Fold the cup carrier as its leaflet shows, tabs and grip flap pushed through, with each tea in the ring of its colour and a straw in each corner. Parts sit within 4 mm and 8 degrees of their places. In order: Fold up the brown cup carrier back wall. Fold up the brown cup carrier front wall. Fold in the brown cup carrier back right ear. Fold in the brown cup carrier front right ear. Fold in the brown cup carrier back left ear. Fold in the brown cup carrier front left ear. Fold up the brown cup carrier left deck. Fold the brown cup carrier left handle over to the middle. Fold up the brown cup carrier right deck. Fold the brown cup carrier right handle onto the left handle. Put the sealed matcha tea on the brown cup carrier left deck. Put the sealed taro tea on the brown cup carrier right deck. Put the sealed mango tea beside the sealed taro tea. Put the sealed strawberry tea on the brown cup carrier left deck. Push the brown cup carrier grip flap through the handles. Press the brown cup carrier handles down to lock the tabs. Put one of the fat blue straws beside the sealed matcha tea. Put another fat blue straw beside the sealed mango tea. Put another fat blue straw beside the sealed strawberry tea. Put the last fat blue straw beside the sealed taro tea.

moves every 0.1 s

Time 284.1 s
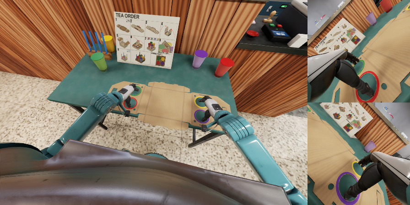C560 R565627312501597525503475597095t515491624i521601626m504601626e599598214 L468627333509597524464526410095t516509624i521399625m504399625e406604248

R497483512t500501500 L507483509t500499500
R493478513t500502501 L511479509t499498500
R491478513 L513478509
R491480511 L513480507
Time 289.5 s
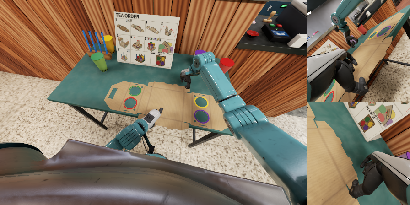C560 R546628357505597474483526595029t516517607i516577607m506544574e572581278 L502631300518595527447532421029t516483607i516423607m506457574e420608231

R500512499 L500506500
R500508500 L500506501
L500505500
L500504500
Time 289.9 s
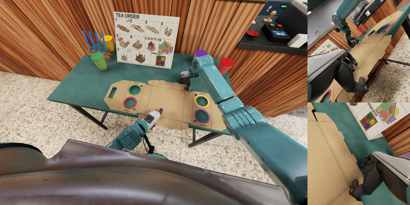C560 R546631357505597474483526595029t516517607i516577607m506544574e571582278 L502633300518595527447532421028t516483607i516423607m506457574e420608230

R500500499
R499500496
R498500493 Lt501501500
R498500491
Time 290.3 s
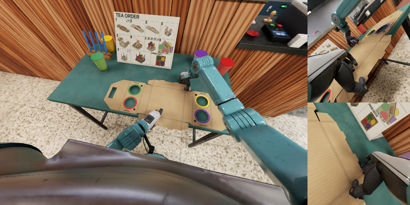C560 R546631355505597475483526595029t516517607i516577607m506544574e572583277 L502633300518595527447532421028t516483607i516423607m506457574e420608230

R499500490
R499500490
R498500491 L500499500
L500490500
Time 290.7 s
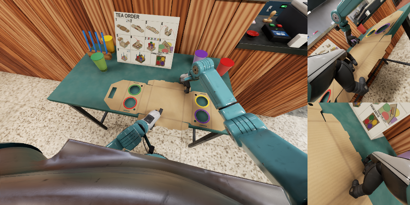C560 R545631351505597475483526595029t516517607i516577607m506544574e574586274 L502633300517595527447532421028t516483607i516423607m506457574e420608230

R500500498 L501481502500501500500
L504480511496503500500
L506485520491506500500
L507492527488509500500t499500500
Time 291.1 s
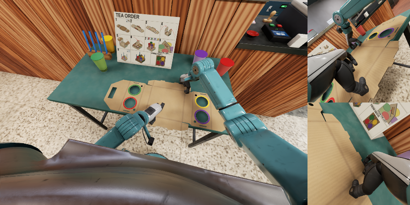C560 R545631350505597474483526595029t516517607i516577607m506544574e574586273 L504625306519597518442525422029t517484607i516423607m506457574e422609239

L508498530487511501500
L509500531486511501500
L510500532485511501500
L510501532485511500500
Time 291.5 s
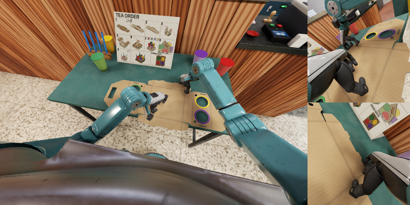C560 R545631351505597474483526595029t516517607i516577607m506544574e574586273 L508625318518598494430508429029t516484607i516423607m506457574e426607263

L509503530486510500500
L506510521490507500500
L503517512495504500500
R499500499503500501500 L501518504
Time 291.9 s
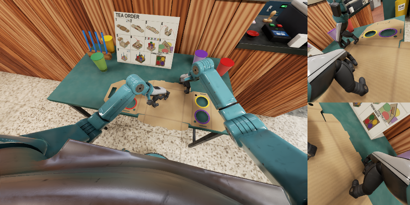C560 R545631351505597475483526595029t516517607i516577607m506544574e574586273 L510631326516597480423499436029t516484607i516423607m506457574e430604275

R499499498505500501500 L501513501
L500510499
Ri500499500 L500510499i500499501
L499509499
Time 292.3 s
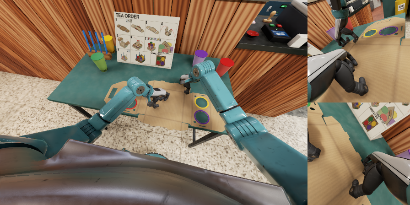C560 R545631350504598478483522596029t516517607i516578608m506544574e575588271 L510634326517597481424500436028t516483607i516423607m506457574e431604274

Li500499501
hold
Lt500501500i500499500
hold
hold
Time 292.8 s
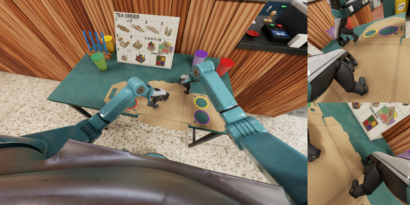C560 R545631350504598478483522596029t516517607i516578608m506544574e575588271 L510634326516597481424500436028t516483606i516423607m506457574e431604274

R499493492506500501500
R498487484512501502500i500498498 Li499499501
R497487479513501503500
R495490477511500502500i501497498 Lt499501501
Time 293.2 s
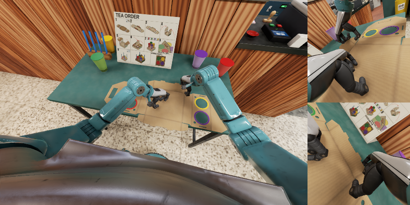C560 R545628346502599489484511598029t516517607i516578608m506544574e580593263 L510634326516597480423500436029t517483607i516423608m506457574e430604274

R494496477509499502500
R494501476507499502500e512511474
R495507478506500501500
R496511480506500501500i500496499
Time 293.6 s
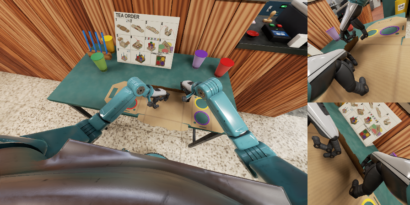C560 R542627336499600504483496599029t516517607i516579607m506544574e584599251 L510634326516597481423500436029t517483607i516423608m506457574e430604274

R498509488 Li500499500
R499505495
hold
Lt498501500
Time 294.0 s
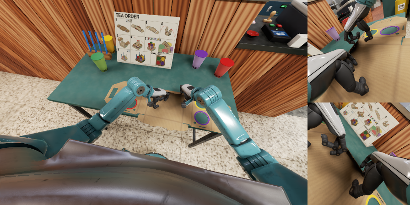C560 R541629333499600507483493598029t516517607i516577607m506544574e585600247 L510634326516597480424500436029t517483607i516422608m506457574e431604274

Ri500497500
hold
Li499500500
R500504498 Lt498501500
